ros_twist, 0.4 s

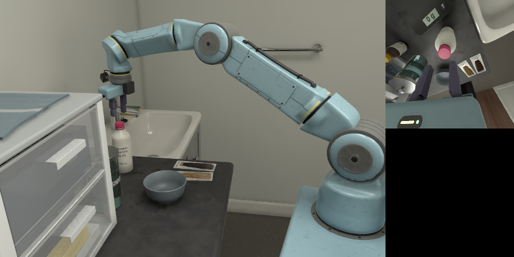R 745 -86 215, 6 -2 -100, -13 -99 1, 34. Base. Camera 106 754 541, 39 -85 -36, -91 -42 -2

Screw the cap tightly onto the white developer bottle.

twist: {linear: {x: -0.086, y: 0.010, z: 0.069}, angular: {x: -0.11, y: -0.53, z: 0.31}}
gripper: {position: 0.057}
cmd_vel: {linear: {x: 0.000, y: 0.000}, angular: {z: 0.000}}
